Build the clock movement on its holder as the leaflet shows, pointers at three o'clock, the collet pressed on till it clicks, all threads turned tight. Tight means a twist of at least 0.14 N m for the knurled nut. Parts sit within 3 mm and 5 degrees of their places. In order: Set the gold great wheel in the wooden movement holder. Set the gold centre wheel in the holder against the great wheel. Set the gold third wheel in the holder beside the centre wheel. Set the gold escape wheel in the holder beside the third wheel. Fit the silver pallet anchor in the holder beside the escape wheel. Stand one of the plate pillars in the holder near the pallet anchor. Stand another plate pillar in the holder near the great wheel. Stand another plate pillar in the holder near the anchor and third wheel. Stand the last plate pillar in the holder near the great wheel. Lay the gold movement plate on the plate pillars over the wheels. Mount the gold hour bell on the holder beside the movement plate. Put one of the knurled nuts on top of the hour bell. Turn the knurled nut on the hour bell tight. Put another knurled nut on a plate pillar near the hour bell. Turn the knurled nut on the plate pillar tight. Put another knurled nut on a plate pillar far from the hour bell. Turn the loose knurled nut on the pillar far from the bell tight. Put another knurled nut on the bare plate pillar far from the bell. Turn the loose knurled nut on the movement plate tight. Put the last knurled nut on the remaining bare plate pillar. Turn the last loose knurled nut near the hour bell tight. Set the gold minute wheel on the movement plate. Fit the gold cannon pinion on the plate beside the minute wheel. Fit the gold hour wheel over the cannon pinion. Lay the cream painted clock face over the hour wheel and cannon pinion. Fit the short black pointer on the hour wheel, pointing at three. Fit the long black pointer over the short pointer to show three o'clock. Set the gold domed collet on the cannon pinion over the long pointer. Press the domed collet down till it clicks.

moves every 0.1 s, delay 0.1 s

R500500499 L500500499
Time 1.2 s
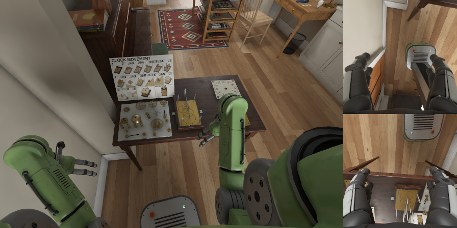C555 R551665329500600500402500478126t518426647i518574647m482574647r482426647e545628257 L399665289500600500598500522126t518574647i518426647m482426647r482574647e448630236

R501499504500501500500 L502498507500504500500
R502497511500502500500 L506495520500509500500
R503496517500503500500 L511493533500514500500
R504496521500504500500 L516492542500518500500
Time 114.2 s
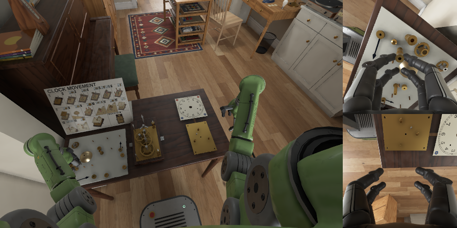C555 R575664353500600500478500598069t518457647i518542647m482542647r482458646e553624282 L372700309500600500432500573012t519514647i518485647m482493647r482509647e427632255

Lt500496498i500506498m500505497r500495497
Lt500490496i500514495m500512493r500488494
Lt500486494i500520492m500519489r500482490
L500498499t500486495i500519492m500519490
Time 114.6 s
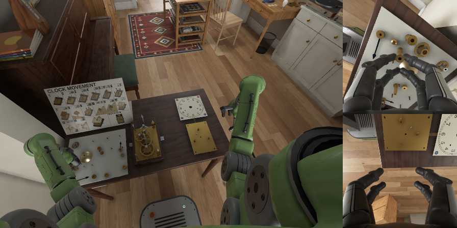C555 R575664353500600500478500598069t518457647i518542647m482542647r482458646e553624282 L372700308500600500432500573010t519513646i518487646m482495646r482507646e427632255

L500490499
L500481499
L501475499
L503475500500499500500i500519491
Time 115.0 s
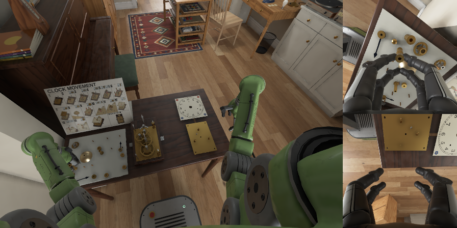C555 R575664353500600500478500598069t518457647i518542647m482542647r482458646e553624282 L372696309500600500432500573009t519511646i518487646m482496646r482507646e427631255

L512480509500495500500
L524487519500490499500
L533490527500486499500
L538489530500484500500
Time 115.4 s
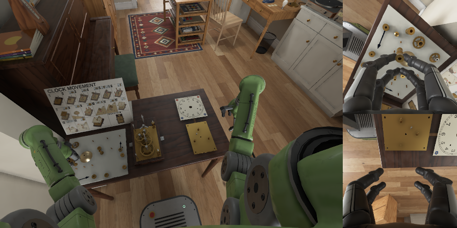C555 R575664353500600500478500598069t518457647i518542647m482542647r482458646e553624283 L377688313500600500426500568009t519511646i518487646m482496646r482507646e429628256

L540488531500484500500e509495511
L540487532500483499500e508495514
L540488532501483499500
L539488532501483499500
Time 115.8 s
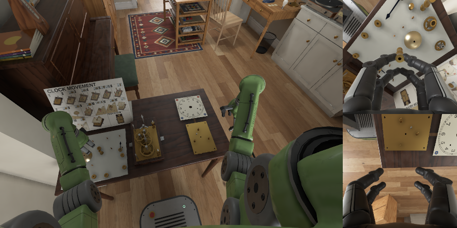C555 R575664353500600500478500598069t518457647i518542647m482542647r482458646e553624282 L394683326499600500412500547009t519511646i518487646m482496646r482507646e433626260

L539488531500483499500
L539487531500483500500
L539487531500483500500
L539488530501483499500
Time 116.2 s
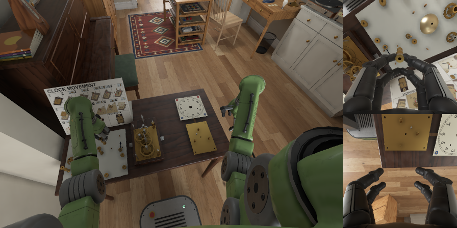C555 R575664353500600500478500598069t518457647i518542647m482542647r482458646e553624282 L411678340499600500403499524009t519511646i518487646m482496646r482507646e437621268

L539488530501484499500
L539487530501484499500
L538487529500483499500
L537489528500484500500
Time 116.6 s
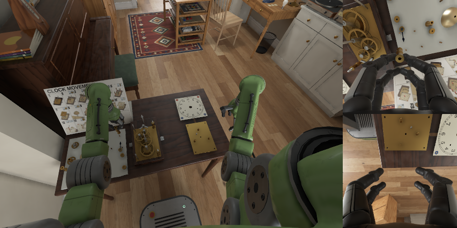C555 R575664353500600500478500598069t518457647i518542647m482542647r482458646e553624282 L428673354499600500400499499009t519511646i518487646m482496646r482507646e441615278

L531490524501487500500
L523493517501490499500
L512502508501494499500
L503510501
